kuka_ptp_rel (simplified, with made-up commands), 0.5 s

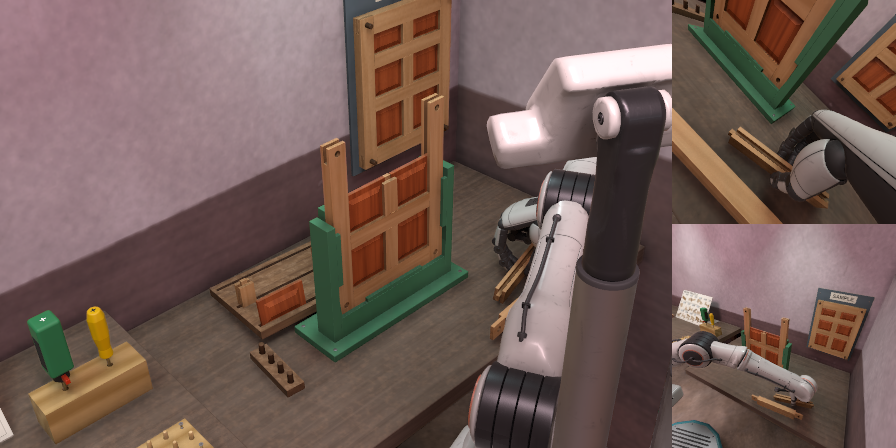R joints 79 63 55 21 75 -123, 332 -672 29, 0 0 -100, 100 6 0, 18, tips 23 47 178, 30 86 177, 5 85 175, -14 57 94, -30 56 84. Torso joints 430. Base. Camera -205 745 1133, 49 -67 -55, -83 -56 -5

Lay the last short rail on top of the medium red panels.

PTP_REL {A1 -0.73, A2 -6.91, A3 3.61, A4 -2.80, A5 1.88, A6 3.11}
GRIP(2.8)
